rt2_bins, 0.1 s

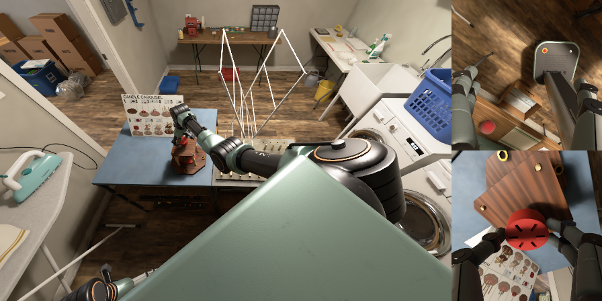R 684 -176 1014, 23 9 -97, -36 93 0, 52, tips 0 -35 145, 12 34 146, -12 34 147. L 225 256 1011, 0 4 -100, -3 -100 -4, 126, tips 0 75 145, 12 -74 147, -12 -74 147. Base. Camera 110 -43 1684, 45 -35 -82, -61 -79 0

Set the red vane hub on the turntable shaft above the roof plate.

0 128 128 128 128 128 128 142 128 127 128 128 129 128 128 129 128 128 128 128 128 128 128 0 128 128 128 128 128 128 128 128 128 128 128 128
